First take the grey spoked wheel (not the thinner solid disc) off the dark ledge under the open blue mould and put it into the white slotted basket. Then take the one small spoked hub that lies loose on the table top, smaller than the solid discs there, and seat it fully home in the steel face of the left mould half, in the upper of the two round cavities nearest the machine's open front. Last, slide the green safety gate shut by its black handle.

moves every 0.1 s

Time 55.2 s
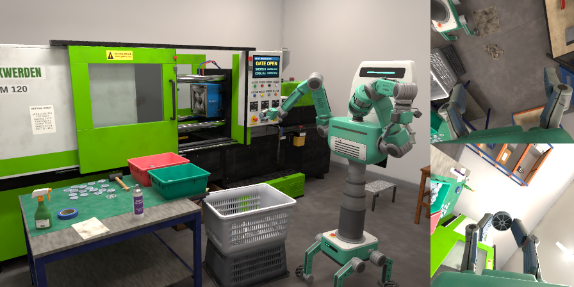C514 R583592806426500432523406475035e670534802 L701589596500600500539500408116e714539680

B455500499
B459500499
B464500499
B470500500
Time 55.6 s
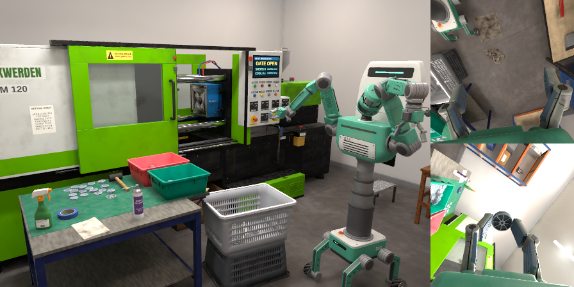C514 R599592813426500433523406475035e686534809 L717589603500600500539500408116e729539686

B475500500
B481500500
B486500499
B492500500
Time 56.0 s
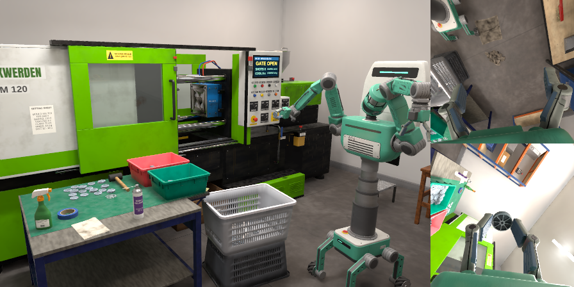C514 R607592817426500433523406475035e694534813 L725589606500600500538500408116e737539690

hold
B500496500
B501491500
B501485500
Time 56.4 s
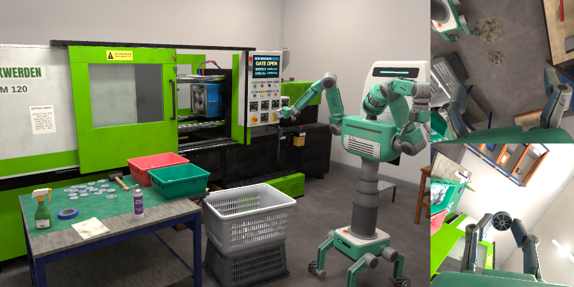C514 R608592817426500433523406474035e694534814 L725590606500600501538501408116e737539691

B501479500
B501473499
B501468499
B501464500
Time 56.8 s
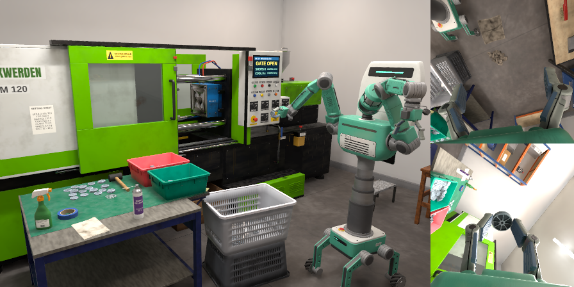C514 R603592828426500433523406474035e689535824 L720589617500600500538500408116e733539702

B501459500
B501454500
B501450499
B502446499
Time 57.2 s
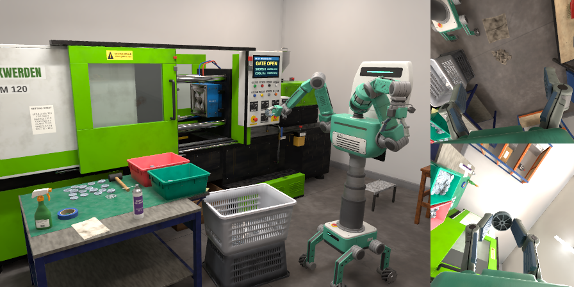C514 R596592844426500433523406474035e682535841 L712589634500600500538500408116e725539718

B502442499
B502437500
B502434500
B502431499
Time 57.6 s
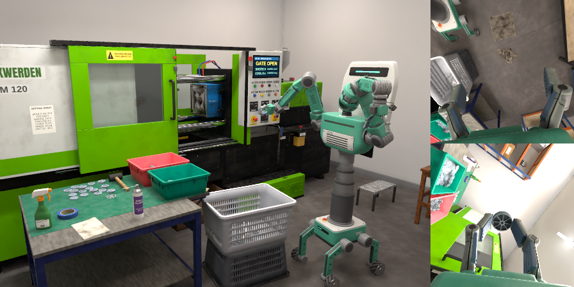C514 R585592868426500433523406474035e672534864 L702589657500600500538500408116e715539741

B502429499
B502426499
B502425499
B502423499
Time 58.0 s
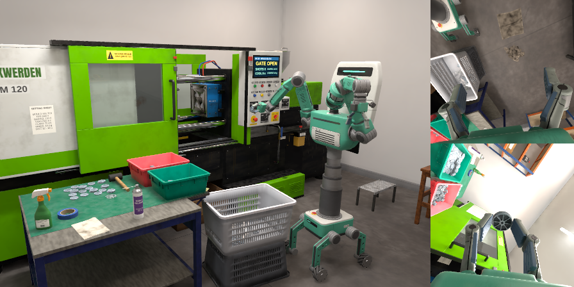C514 R573592896426500433523406474035e660534892 L689589685500600500538500407116e702539769

B502423499
B503422500
B503421499
B502421499
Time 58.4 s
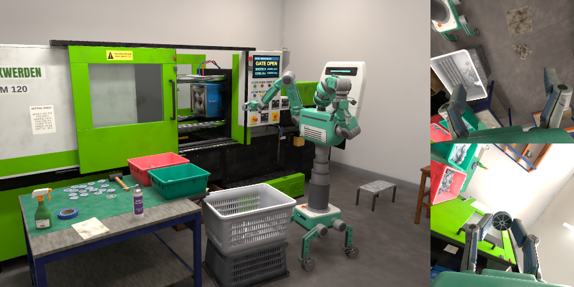C514 R560592926426500433523406474035e647534921 L675589714500600500538500407116e689539798

B502422499
B502423500
B502424499
B502426499
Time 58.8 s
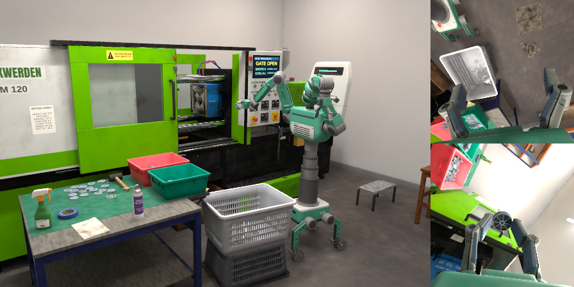C514 R547592956425500433523406474035e634534951 L662589744500600500538500407116e676539827

B502429499
B502431500
B502434499
B502437499
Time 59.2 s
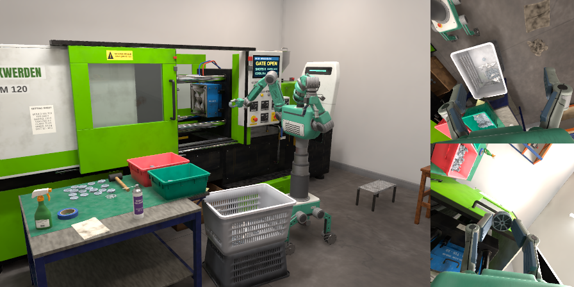C514 R536592983425500433523406474035e623534977 L650589770500600500537500407116e664539854

B502441499
B502444500
B502449500
B501453500
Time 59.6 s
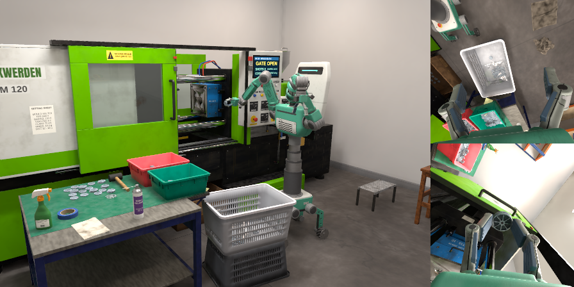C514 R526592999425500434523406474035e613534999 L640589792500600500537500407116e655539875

B501458499
B501462499
B501468499
B501473500
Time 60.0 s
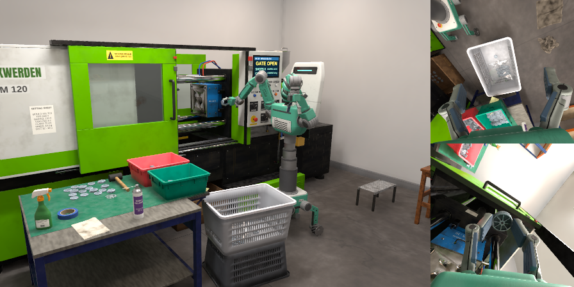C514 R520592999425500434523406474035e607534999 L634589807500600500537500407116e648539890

B501479500
B500484500
B500489500
hold
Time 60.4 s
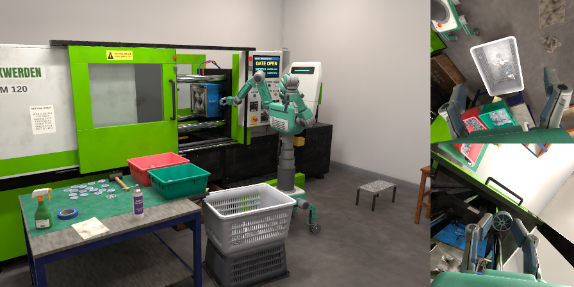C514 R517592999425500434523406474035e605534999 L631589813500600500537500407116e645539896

hold
hold
hold
hold
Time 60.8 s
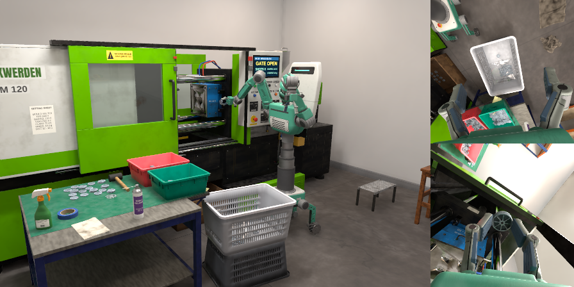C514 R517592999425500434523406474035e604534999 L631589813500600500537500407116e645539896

hold
hold
B504499499
B513498497
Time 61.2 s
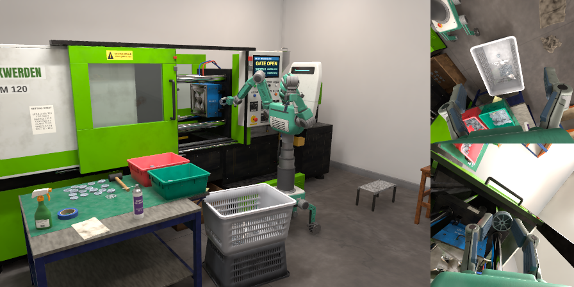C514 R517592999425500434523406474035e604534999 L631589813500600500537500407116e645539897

R500499500 L500499500 B525496494
B536493492
B546490489
B555489487
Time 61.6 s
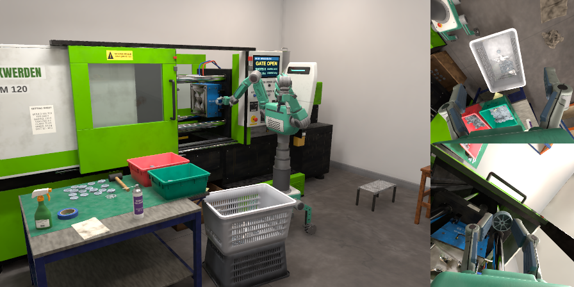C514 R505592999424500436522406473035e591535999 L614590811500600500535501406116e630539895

B561488486
B566487485
B568486484
B569486483
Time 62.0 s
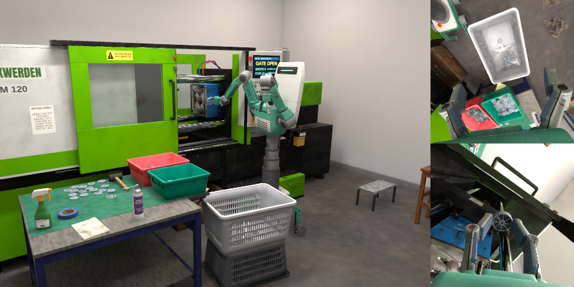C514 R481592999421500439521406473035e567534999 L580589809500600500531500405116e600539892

B567486484
B563487485
B557488487
B550490488
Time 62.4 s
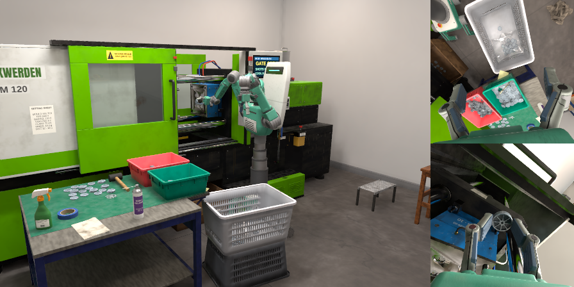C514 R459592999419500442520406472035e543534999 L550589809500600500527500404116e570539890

B542492490
B531494492
B520496495
hold
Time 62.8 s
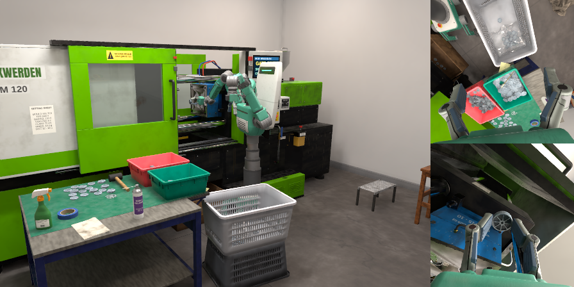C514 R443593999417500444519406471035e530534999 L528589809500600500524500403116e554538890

hold
hold
hold
hold
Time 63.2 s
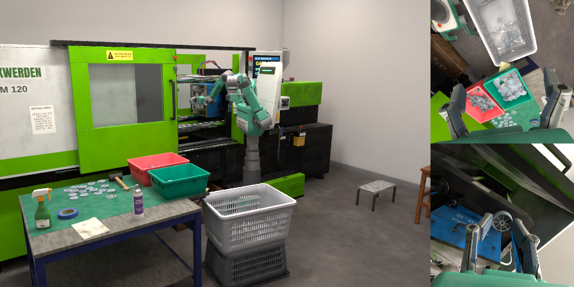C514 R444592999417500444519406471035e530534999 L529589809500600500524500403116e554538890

hold
hold
hold
R496498509
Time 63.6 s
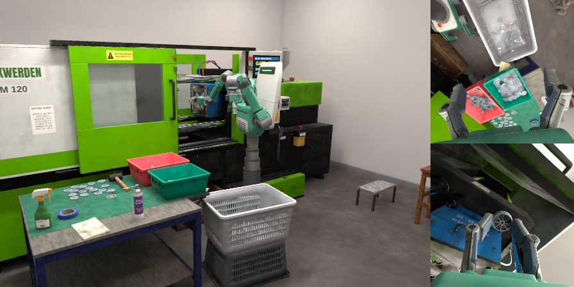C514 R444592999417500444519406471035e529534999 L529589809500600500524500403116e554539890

R489499518
R483499528
R479498535
R476498540e476510529
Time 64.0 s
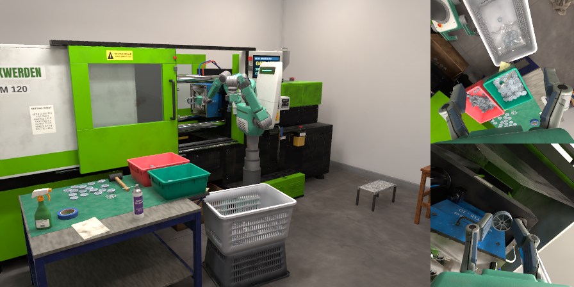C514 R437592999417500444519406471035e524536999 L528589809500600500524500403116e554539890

R474498543500500500500e474513531
R472498544e475515533
R471498544e477517534
R470497543e477519533
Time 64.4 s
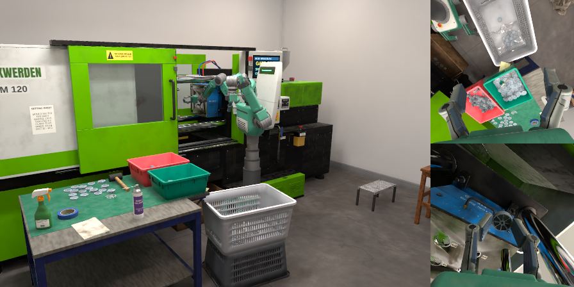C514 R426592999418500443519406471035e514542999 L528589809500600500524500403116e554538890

R470497542e478522532
R469496542e478524532
R469496541e478526532
R468496540e479529532
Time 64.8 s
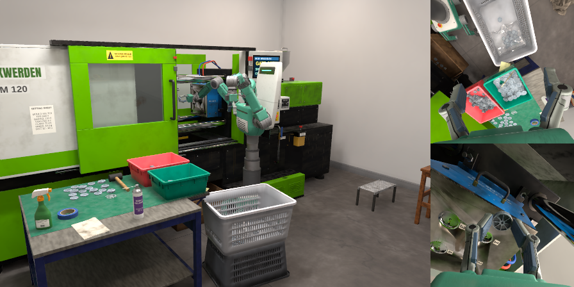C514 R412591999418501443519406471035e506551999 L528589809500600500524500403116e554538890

R468497538e480532531
R471496534e482532529
R475495529499500501500e485530526
R481495522e488527521
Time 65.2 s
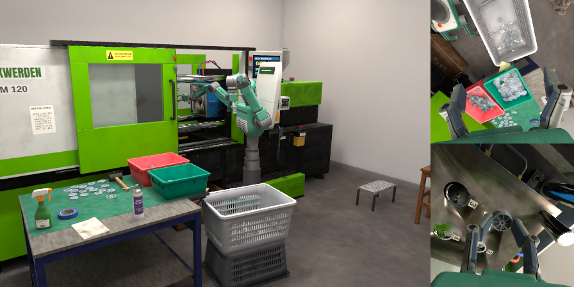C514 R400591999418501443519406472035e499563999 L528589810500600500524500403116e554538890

R486496516
R493497508
hold
hold
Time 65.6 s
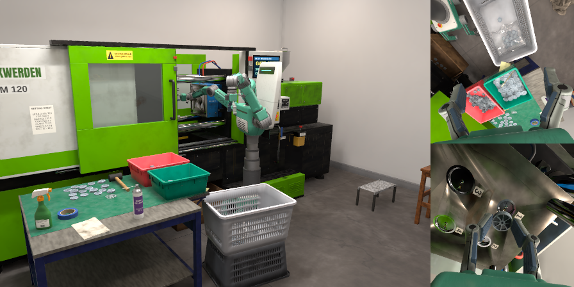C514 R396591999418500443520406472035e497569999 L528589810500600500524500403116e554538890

hold
hold
hold
R501497498
hold
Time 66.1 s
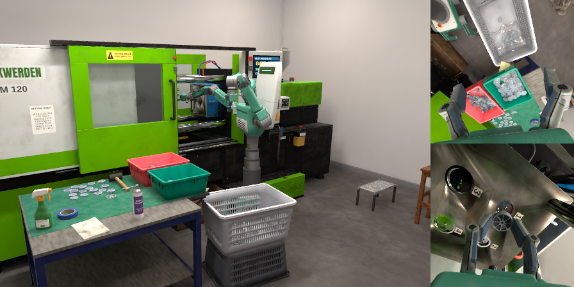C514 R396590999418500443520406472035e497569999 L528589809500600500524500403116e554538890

R502497498
hold
hold
hold
R494496492500501500500
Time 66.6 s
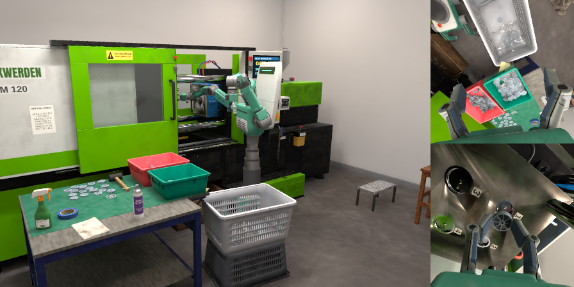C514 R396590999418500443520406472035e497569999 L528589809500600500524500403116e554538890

R487495486
R482494481501501500500
R483495483501502500500
R486495486
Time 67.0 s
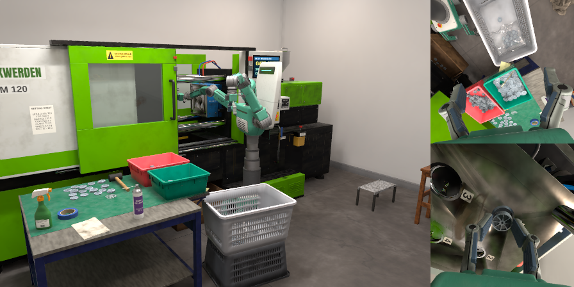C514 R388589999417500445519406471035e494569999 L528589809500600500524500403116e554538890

R491497491
R495498495
R496498496
R495498495
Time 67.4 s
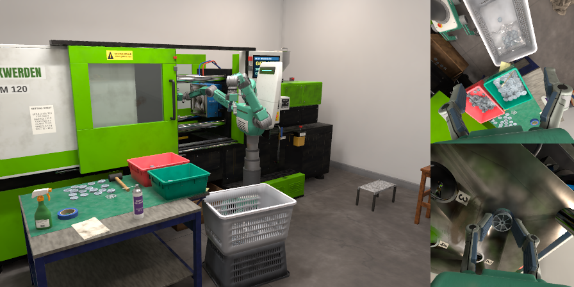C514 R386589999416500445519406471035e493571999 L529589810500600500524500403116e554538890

R494498494
hold
hold
hold
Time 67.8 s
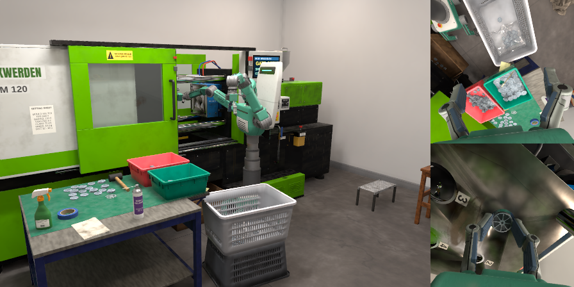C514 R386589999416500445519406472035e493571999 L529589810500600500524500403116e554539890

hold
R501497499
R506497503
R512497507
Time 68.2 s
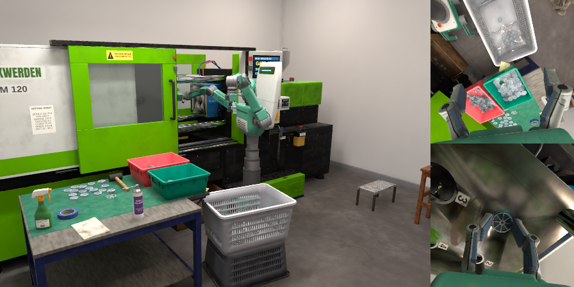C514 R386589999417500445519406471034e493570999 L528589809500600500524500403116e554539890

R515497509500500500500
R512497506
hold
hold
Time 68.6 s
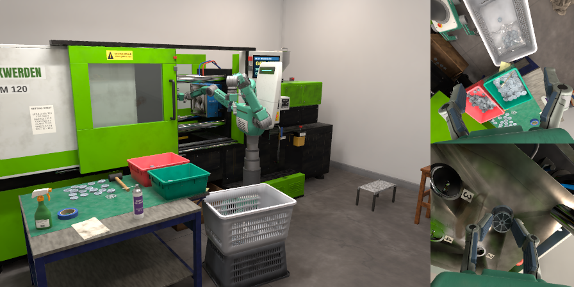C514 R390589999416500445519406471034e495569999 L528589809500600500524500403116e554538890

hold
hold
hold
R503497499
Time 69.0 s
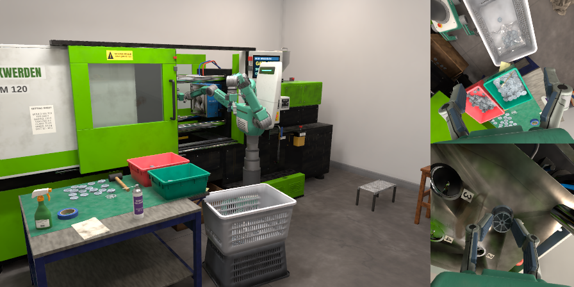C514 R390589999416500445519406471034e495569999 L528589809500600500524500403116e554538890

hold
hold
hold
R502507498
R502516496
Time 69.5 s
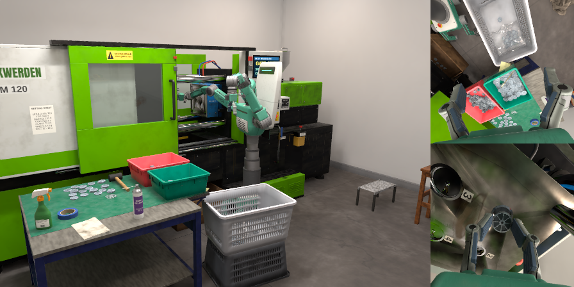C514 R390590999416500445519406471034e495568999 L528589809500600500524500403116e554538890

R502523495
R501522495
R499516495
R496507495
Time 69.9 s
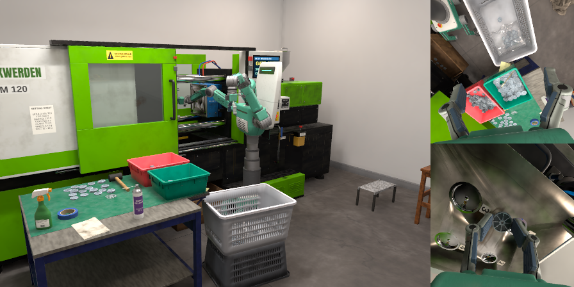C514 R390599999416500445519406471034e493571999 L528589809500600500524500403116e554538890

R496500496
R497498498
R497497500
R496497500
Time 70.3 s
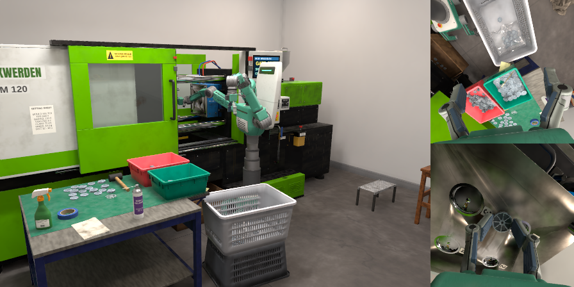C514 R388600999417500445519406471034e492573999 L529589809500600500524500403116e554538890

R496496499
R495496498
R494496498
R494496498
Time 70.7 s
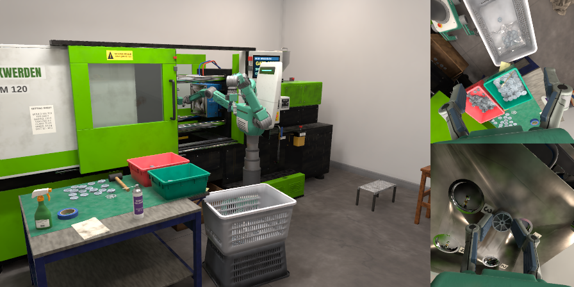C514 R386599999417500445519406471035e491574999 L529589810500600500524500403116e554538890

hold
R496497498
hold
hold
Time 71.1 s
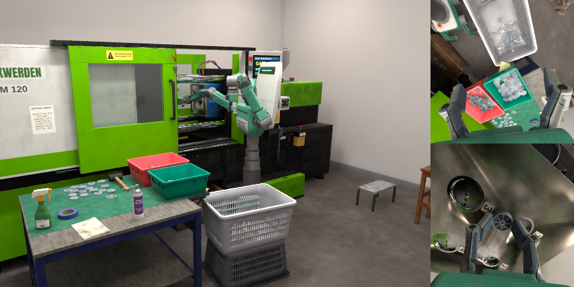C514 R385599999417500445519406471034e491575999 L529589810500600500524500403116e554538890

hold
R503497500
R508496503
R512491504
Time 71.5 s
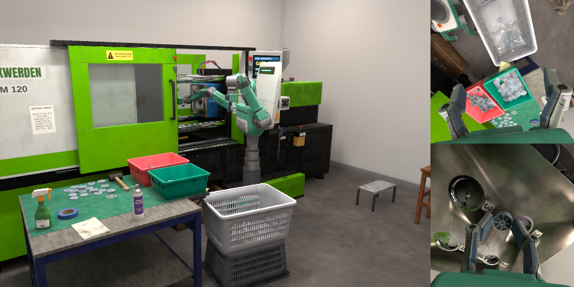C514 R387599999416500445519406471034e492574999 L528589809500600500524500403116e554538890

R512485503
R509480500
R506479497
R502480495
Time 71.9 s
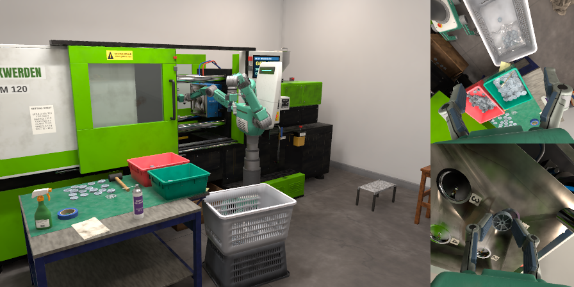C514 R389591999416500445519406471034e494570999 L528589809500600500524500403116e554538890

R500484495
R498490495
R497495496
R497498496
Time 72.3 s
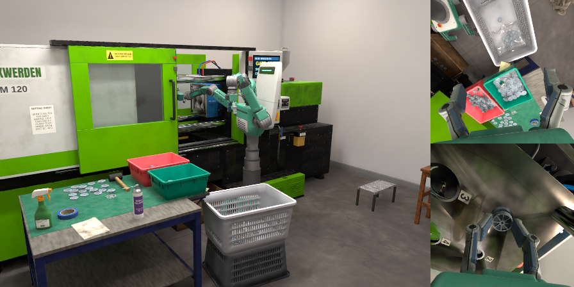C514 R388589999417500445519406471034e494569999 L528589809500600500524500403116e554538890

R498498497
hold
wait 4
R501498499
hold
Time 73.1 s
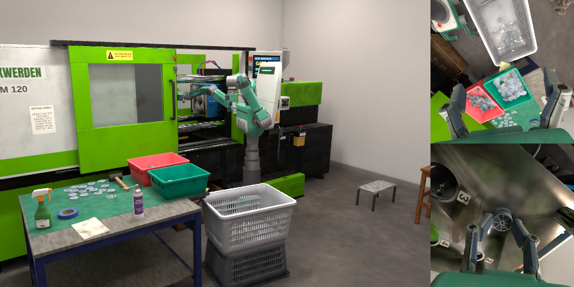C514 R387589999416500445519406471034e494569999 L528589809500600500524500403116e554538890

hold
hold
R501498498
hold
R501498498
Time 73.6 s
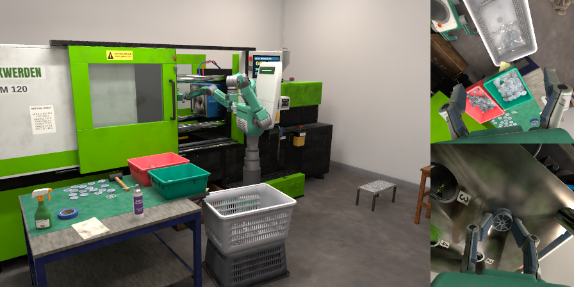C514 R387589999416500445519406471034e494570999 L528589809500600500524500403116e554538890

hold
hold
R501498498
R500498497
R500498497
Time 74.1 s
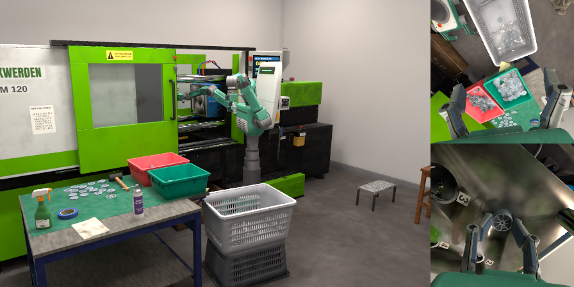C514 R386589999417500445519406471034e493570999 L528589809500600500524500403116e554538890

R500498498
hold
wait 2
R501497498
R500497497
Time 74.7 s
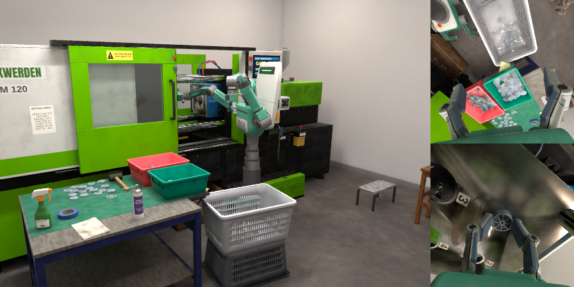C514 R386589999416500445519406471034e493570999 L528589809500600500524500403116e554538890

R499497497
R499498497
R498498497
hold
